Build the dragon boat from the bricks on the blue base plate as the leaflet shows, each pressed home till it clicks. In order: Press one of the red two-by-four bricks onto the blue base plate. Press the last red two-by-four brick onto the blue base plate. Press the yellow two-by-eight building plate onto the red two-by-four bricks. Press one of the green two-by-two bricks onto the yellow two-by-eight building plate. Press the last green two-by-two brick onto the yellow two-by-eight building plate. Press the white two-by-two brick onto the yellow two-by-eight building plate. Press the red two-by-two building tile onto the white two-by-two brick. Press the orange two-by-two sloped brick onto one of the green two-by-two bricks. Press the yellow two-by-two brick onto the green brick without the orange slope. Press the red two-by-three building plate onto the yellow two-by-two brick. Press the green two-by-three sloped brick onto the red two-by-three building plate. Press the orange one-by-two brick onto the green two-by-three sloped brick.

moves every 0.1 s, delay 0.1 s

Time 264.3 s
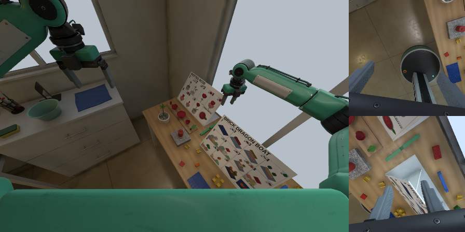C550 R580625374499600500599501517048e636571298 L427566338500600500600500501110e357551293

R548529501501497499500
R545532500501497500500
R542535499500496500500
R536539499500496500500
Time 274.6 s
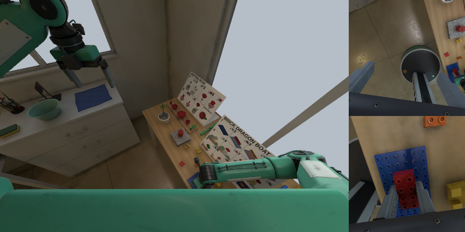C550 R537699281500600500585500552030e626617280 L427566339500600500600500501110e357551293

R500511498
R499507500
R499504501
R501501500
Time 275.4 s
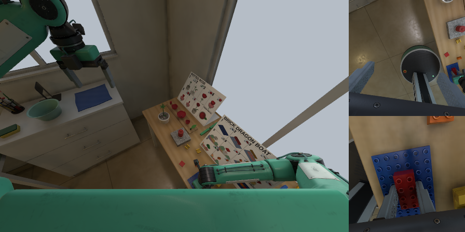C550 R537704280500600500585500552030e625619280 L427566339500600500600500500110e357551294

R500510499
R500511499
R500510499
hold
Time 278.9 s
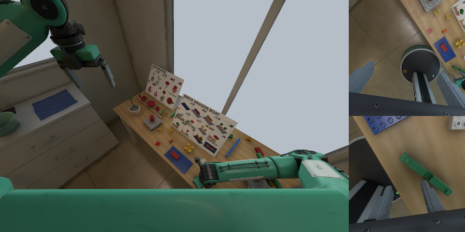C549 R536694282499600500585500552048e627615282 L427565339500600500600500500110e357551296

hold
hold
hold
hold
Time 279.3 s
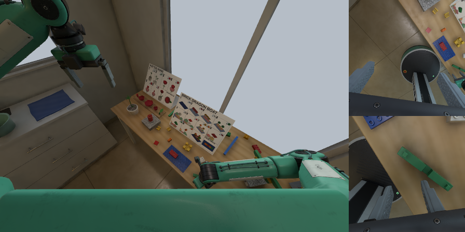C550 R537694280500600500585500552048e628615280 L427566339500600499600500501110e358551293

hold
hold
hold
hold
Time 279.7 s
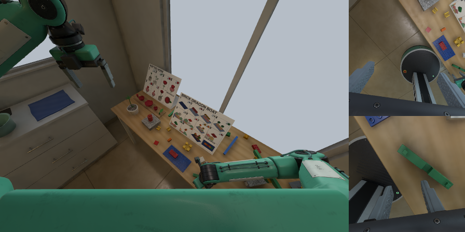C550 R537694281500600500585500552048e627615281 L427565339500600500600500501110e357551294

R500499499
R500498499
R501491499
R501482502500501500500
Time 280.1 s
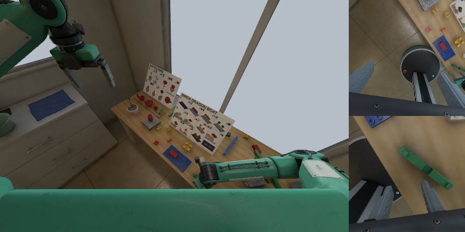C550 R537694280500600500585500552048e627615281 L427565339500600500600500500110e357551293

R504474513500503500500
R507471527500504500500
R509471538500504500500
R511473544500504500500e508475513
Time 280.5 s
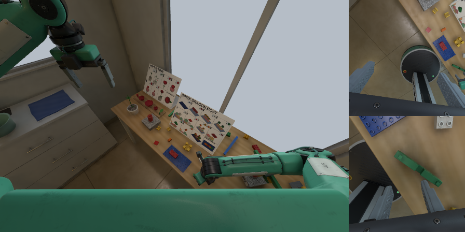C550 R539683289500600500588500548048e631608284 L427565339500600500600500501110e357551294

R513475546500504500500e508474513
R513475546500504500500
R517476543500504500500
R523477542500504500500
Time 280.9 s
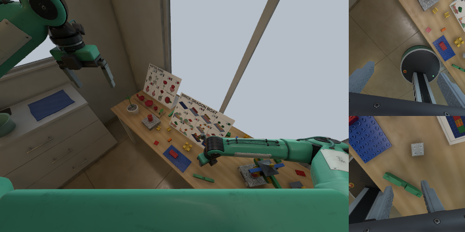C550 R544672308500600500590500543048e635598288 L427565339500600500600500500110e357550293

R531480538501504500500
R537483533501504500500
R544486527500504500500
R548489522500504500500
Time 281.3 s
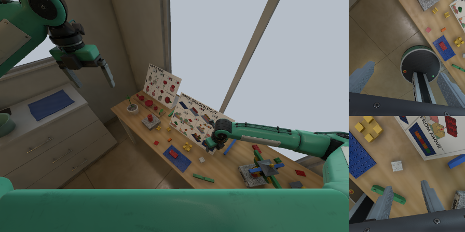C550 R555665322499600500592500538048e640591285 L427565339500600500600500501110e357550293

R550493515500504500500e521477478
R553495511500504499500
R554497507500504499500
R553499504500504500500
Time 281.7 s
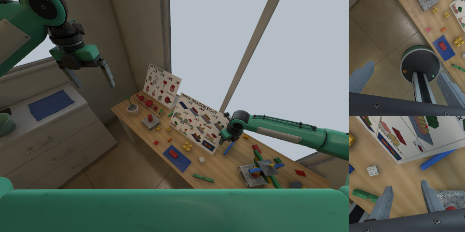C550 R577662330500600500595500533048e649581275 L427565339500600500600500500110e357550293

R554499504501504500500
R555499504501504500500
R553499503500504500500
R553499504500504500500
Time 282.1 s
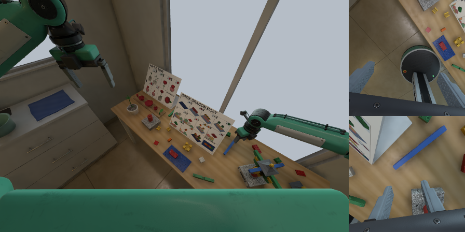C550 R600661333499600500596501527048e655575263 L427565339500600500600500500110e357550293

R554499504500504499500
R554499504500504499500
R554502503500504500500
R552505504500504500500
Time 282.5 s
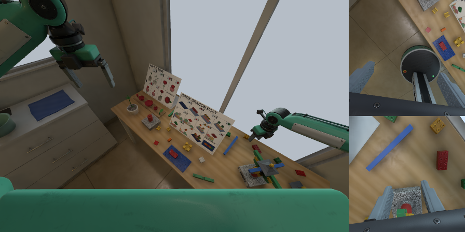C550 R623662335500600500598500521048e658571255 L427565339500600500600500500110e357550293

R551512504500504499500
R546521503500504499500e498504506
R534534502501504500500e496510512
R521543502501504500500e494515515
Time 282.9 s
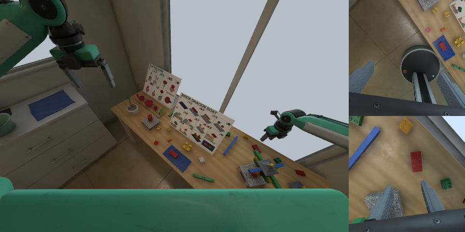C550 R645667337500600499599500516048e658571254 L427565339500600500600500500110e357551294

R509548500
R502545499500502499500
R499534499
R498522499
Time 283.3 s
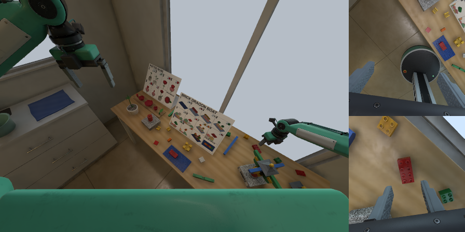C550 R650689337500600499599500511048e655580261 L427565339500600500600500500110e357550293

R499510499
R499503498
R499499499
hold
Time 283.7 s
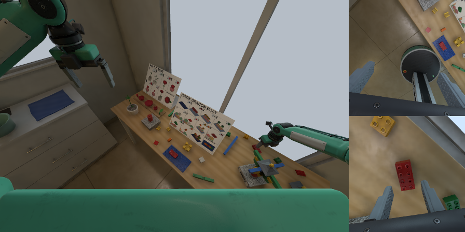C550 R650693337500600500599500511048e654581262 L427565339500600500600500500110e357550293

hold
hold
hold
R498498499
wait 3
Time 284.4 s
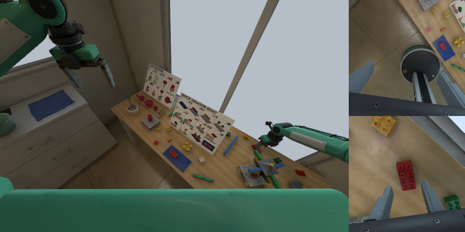C550 R650693337500600500599500511048e654581262 L427565339500600500600500500110e357550293

R499505500
R499512501500499500500
R499520502
R500523502
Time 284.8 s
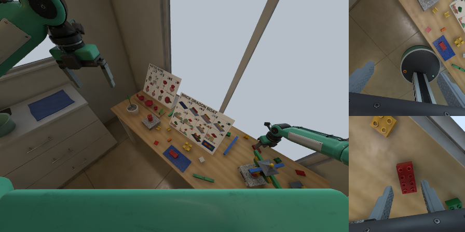C550 R650698338500600500599500512048e652584264 L427565339500600500600500500110e357550294

R500521501
R500515499
R499508499501500500500
R499504499
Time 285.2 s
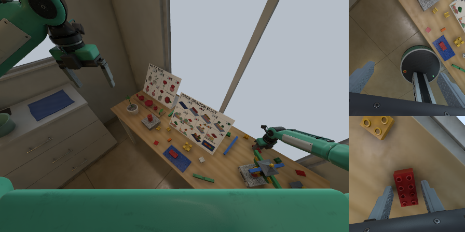C550 R650705338500600500599500512048e650588266 L427565339500600500600500500110e357550293

R500501499
R499500499
hold
R499499500500500500460
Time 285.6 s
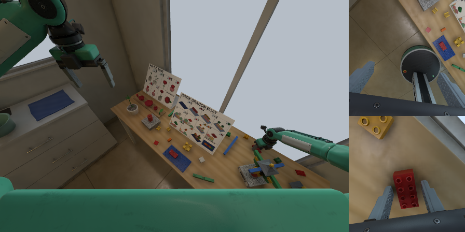C550 R650706338500600500599500512048e650589267 L427565339500600500600500501110e357550293

R500499499500500500460
R500499499500500500464
hold
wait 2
R499490499
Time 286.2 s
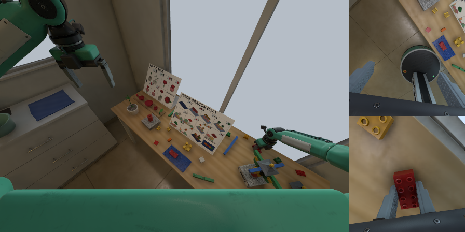C550 R650706338500600500599500512030e650590267 L427565339500600500600500500110e357550293

R499479499
R500465499
R500454499e511475489
R499447499e511473488
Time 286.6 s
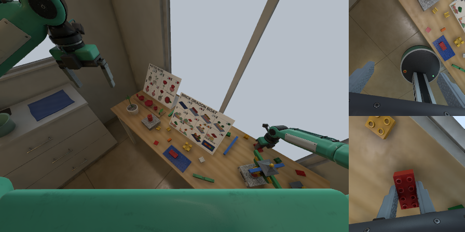C550 R650698338500600500599500512030e652585264 L427565339500600500600500500110e357550293

R499445499e510475486
R499444499e509477484
R499445499e508478484
R499444499500498500500
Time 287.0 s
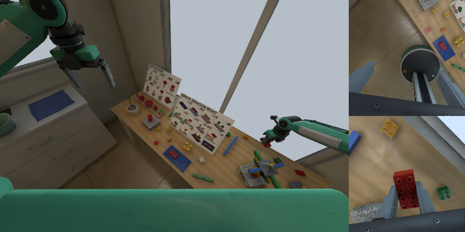C550 R650676338500600500599500512030e657574257 L427566339500600500600500501110e357551293

R498445498500496500500
R496444498500495500500
R492446498499494500500
R483449497499494500500
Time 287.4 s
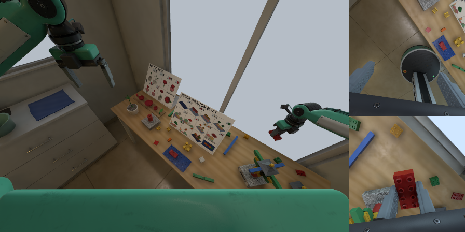C550 R649652338500600501599500516030e660565249 L427565339500600500600500500110e357550294

R473454495500494500500
R462467493500494500500
R452481492500494500500
R447494492499494500500
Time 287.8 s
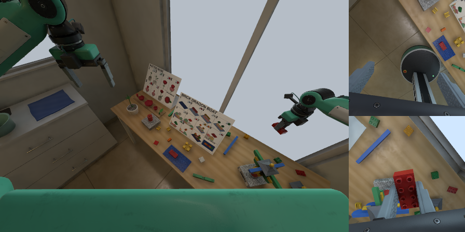C550 R639633336500600501597500525030e660562246 L427565339500600500600500500110e357550294

R446503492499494500500
R446510492500494500500
R447513492500494501500e495509521
R449515492500494501500e494510523
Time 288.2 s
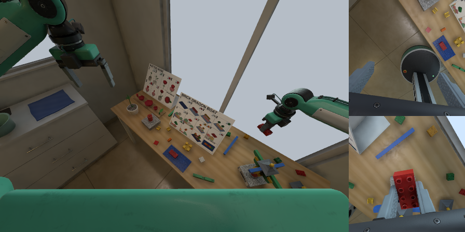C550 R614635333501600500594499535030e659565253 L427565339500600500600500500110e357550294

R449517492500494500500e492513527
R450520492500494500500e490516529
R450521493500493500500
R450522492500493501500
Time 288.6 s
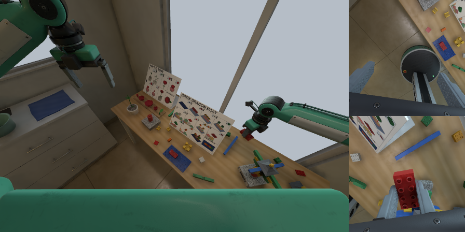C550 R595642330500600500591500542030e656570262 L427565339500600500600500501110e357551294

R451522492500494501500
R452523492501494500500
R452523493501494500500
R451523492500494500500e474524534
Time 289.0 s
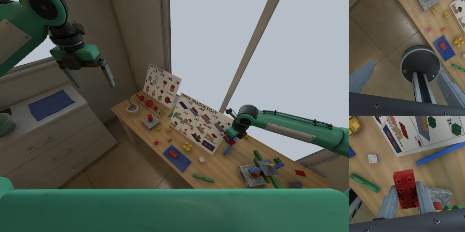C550 R571653327500600500586500552030e647582278 L427565339500600500600500501110e357551293

R451523492500494500500
R451523493500494500500
R452523493500494501500
R452523492501494501500
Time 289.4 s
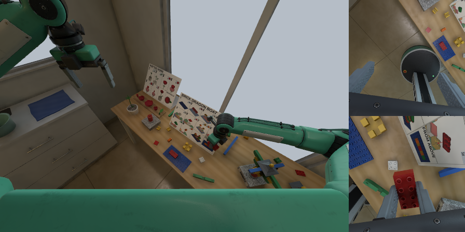C550 R553662324500600500581500558030e638591288 L427566339500600500600500501110e357551293

R452523492501494500500
R452523492500494500500e459523525
R452524492500494500500
R452524493500494500500
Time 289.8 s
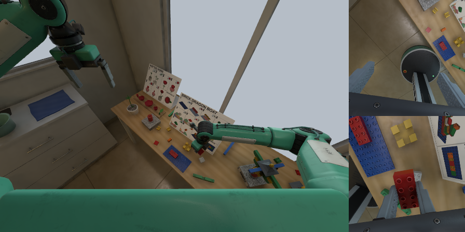C550 R532673321500600500576500565030e622602299 L427565339500600500600500501110e357551293

R454525493500494501500
R460528493500494501500
R468530494501495501500
R481526496501497500500
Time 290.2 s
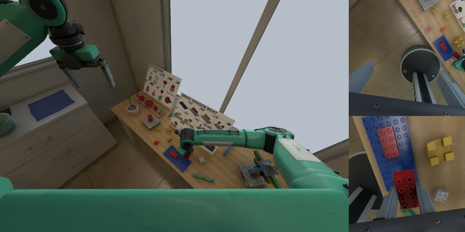C550 R513684319500600499570500572030e604612305 L427566338500600500600500501110e357550293

R494520498
R501511499500499501500
hold
R501499499
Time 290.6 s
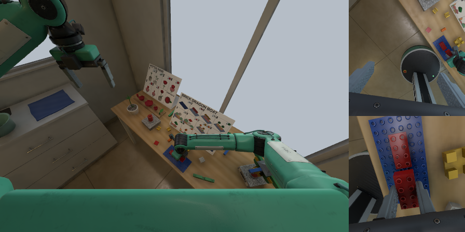C550 R508693318500600500567500574030e599617304 L427566338500600500600500501110e357550293

hold
hold
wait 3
R502500499
R503500499
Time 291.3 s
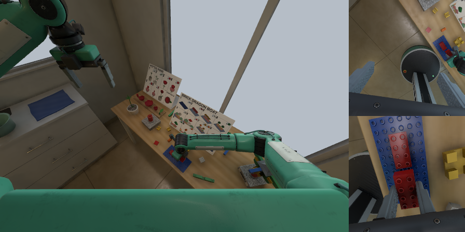C550 R508693318500600500567500574030e599617304 L427566339500600500600500500110e357551293

hold
hold
hold
R501504497
R502509495e498502500
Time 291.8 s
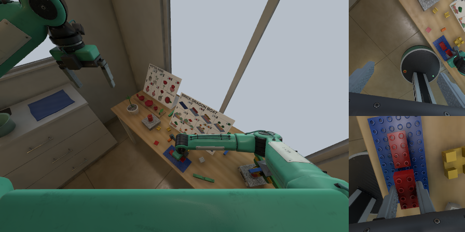C550 R509693318500600500567500574030e599617304 L427566339500600500600500501110e357551293

R502515496
R502517499
R501516499
R500512500
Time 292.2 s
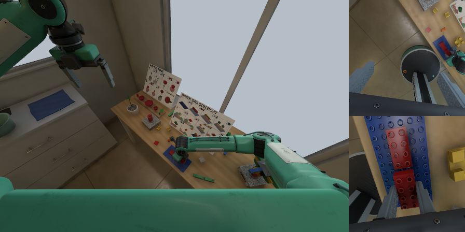C550 R509699317500600500567500574030e598618303 L427565339500600500600500500110e357550293

R500507500
hold
hold
hold
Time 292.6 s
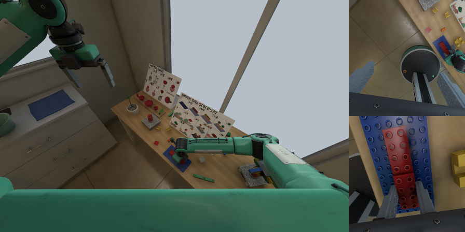C550 R509702317500600500567500574030e598620302 L427565339500600500600500500110e357550293

R501499499500501499500
R500500499
R499501500
R499502500
R501501499
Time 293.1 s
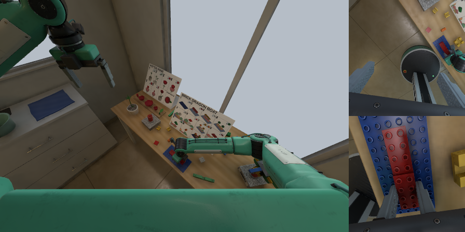C550 R509703317501600500568500573030e597620302 L427565339500600500600500500110e357550293

R503500498
R502503498
R500506499
R500508500
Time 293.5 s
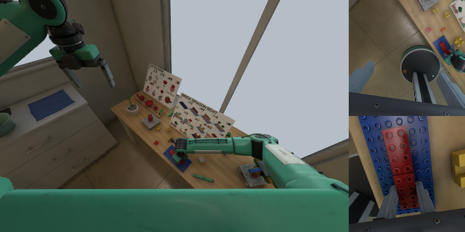C550 R509703317500600500568500573030e597620302 L427565339500600500600500500110e357550293

R500510500
R500511500
R500510499
R501510499
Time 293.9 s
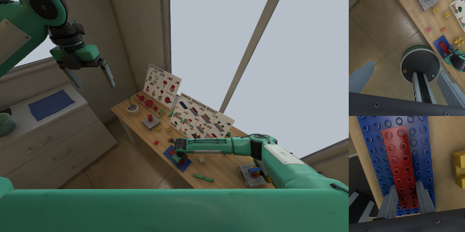C550 R509704318501600500568500573030e596621303 L427565339500600500600500500110e357551294

hold
hold
R501505499
R501501499500500500518
R501500499
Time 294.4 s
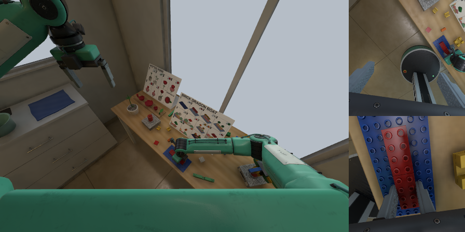C550 R509704318500600500568500573030e597621302 L427565339500600500600500500110e357551294

hold
hold
hold
hold
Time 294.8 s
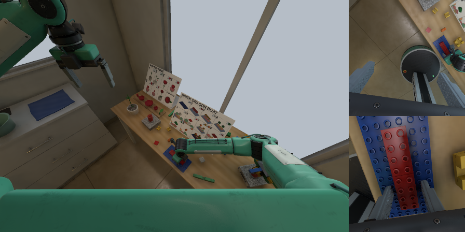C550 R509704317500600500568500573048e597621302 L427565339500600500600500501110e357550293

hold
R500490500
R501479499
R503466496e509485508
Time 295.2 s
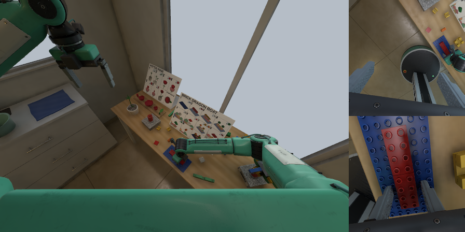C550 R509701317500600500568500573048e598619302 L427565339500600500600500501110e357550293

R507460491
R517467479
R527480465500500500500
R534491457
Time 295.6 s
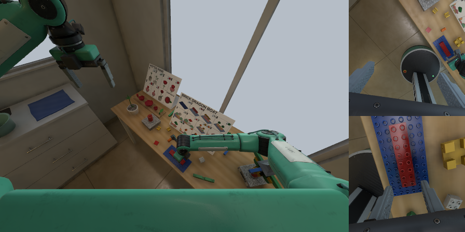C550 R512689313500600500568500573048e603615303 L427565338500600500600500501110e358550293

R536497455
R536500455e533495476
R535501455e533494475
R534500457e532494473
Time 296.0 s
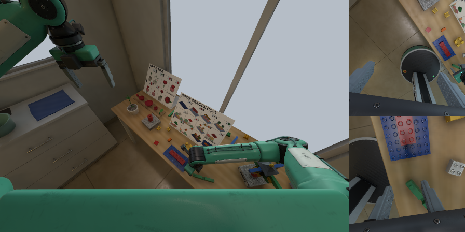C550 R526686295500600500568500573048e618613294 L427565339500600500600500500110e357551293

R536500457e533492471
R537500459e533488469
R539500460e534484466
R541499462e535480464
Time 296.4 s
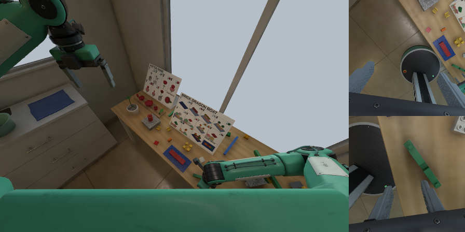C550 R543686275500600500568500573048e636608277 L427565339500600500600500500110e357550293

R543500464500501500500e535475463
R544500466e533470462
R546500468e532464460
R546499470e529460460
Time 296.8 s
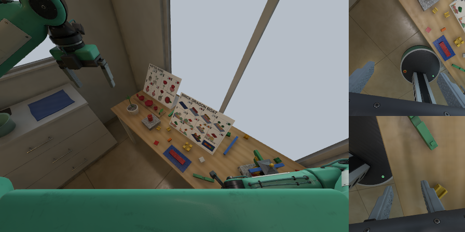C550 R559686262500600500569500573048e647599265 L427565339500600500600500500110e357550294

R547499472
R548500475
R550500476
R550499477
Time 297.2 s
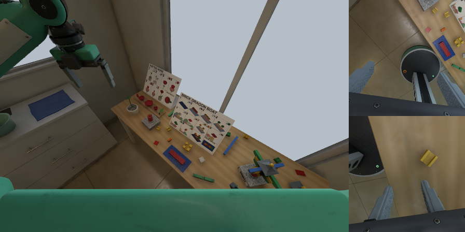C550 R582686249500600500569500573048e659576243 L427565339500600500600500500110e357551294

R551500477
R551501478
R550503479
R546507480
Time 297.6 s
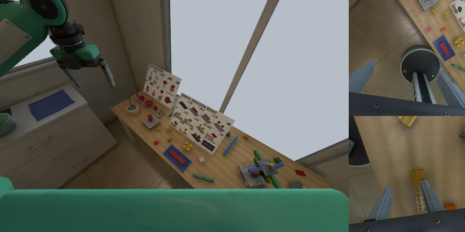C550 R601687241500600500569500573048e661561233 L427565339500600500600500500110e357551294

R540512482
R524516489
R508517496
R500511499
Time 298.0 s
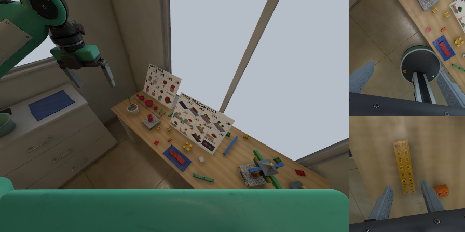C550 R617692234499600500569500573048e661554229 L427565339500600500600500500110e357551294

R499504499
hold
R499499499
hold
